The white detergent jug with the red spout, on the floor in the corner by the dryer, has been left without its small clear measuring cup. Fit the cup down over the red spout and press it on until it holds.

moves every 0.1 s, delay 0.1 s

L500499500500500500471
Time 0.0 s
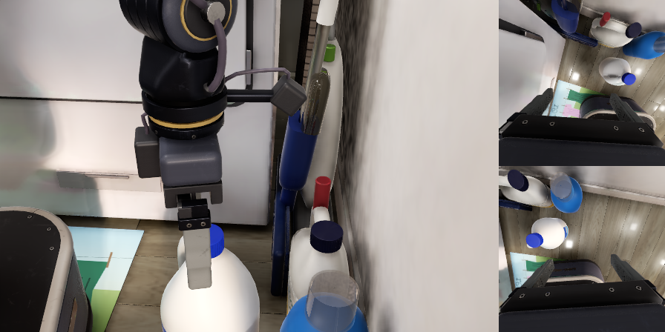C533 R487582337500600501515500401110e448463306 L481568431500600500515500401110e419461434

R499500497 L502502498
R499499490 L505505492500501500500
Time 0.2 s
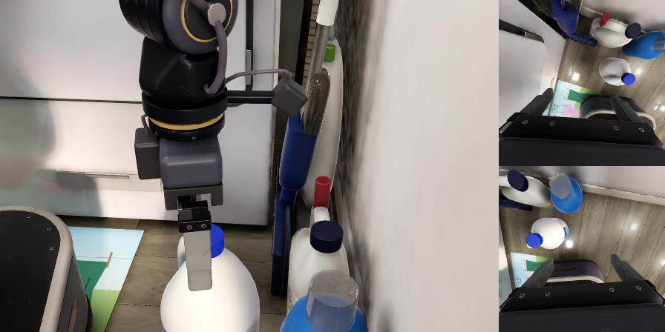C533 R487582336500600500515500401110e448463306 L481568431500600500515500401106e419461434

R499499480 L511508482500502500500
R498500471 L517510474500503500500
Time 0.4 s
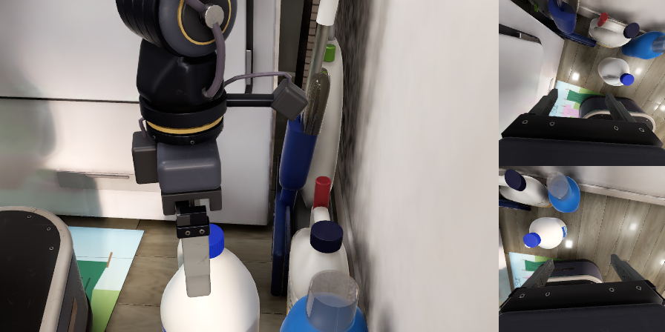C533 R487582332500600500515500401110e447462303 L483570427500600500514500401081e422462433

R498500471 L522513466500503500500
R499500478 L525515461500503500500
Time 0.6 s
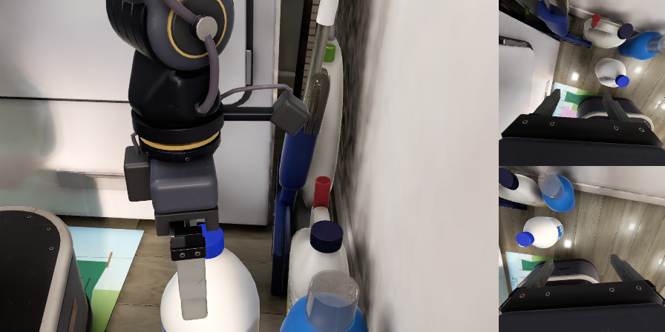C533 R487582325500600500515500401110e446461300 L488572420499600500511501401081e428465430

R499500487 L526516459500503499500
R499500495 L526515460500503499500
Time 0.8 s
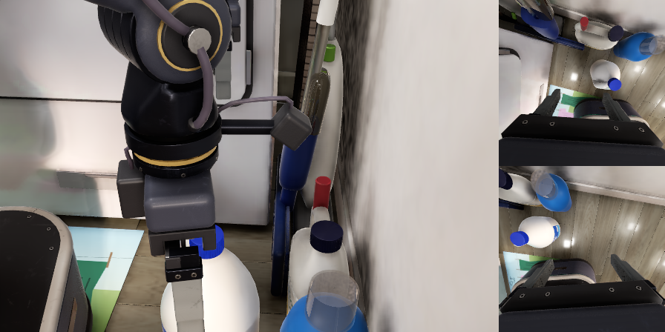C533 R487582322500600500515500401110e446461298 L493576411499600501509501400081e435468426

L527515459500503500500
L526515459499504500500
